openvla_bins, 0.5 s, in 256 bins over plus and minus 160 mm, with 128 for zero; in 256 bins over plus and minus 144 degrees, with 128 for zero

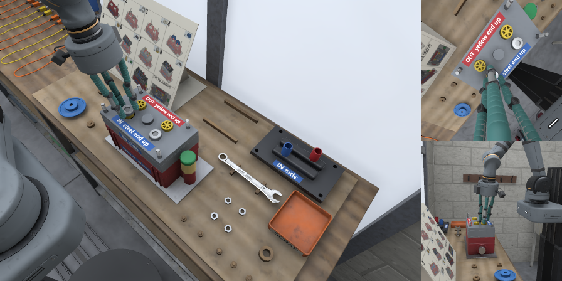R -216 -85 703, 15 64 75, 65 51 -57, 30. Base. Camera 1560, 2 -59 -81

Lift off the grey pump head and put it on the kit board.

128 129 129 127 129 127 52 128 128 128
